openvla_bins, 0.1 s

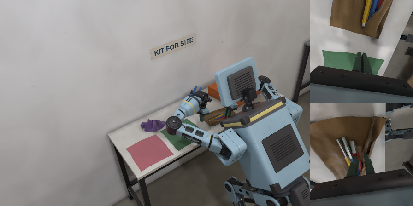R 545 95 1829, -9 88 47, 46 45 -76, 18. L 345 123 1777, 12 82 57, 43 47 -77, 3. Base. Camera 1213, -13 -82 -56

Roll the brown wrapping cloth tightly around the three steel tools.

127 129 128 128 128 128 41 128 128 128 128 128 128 15 128 128 128
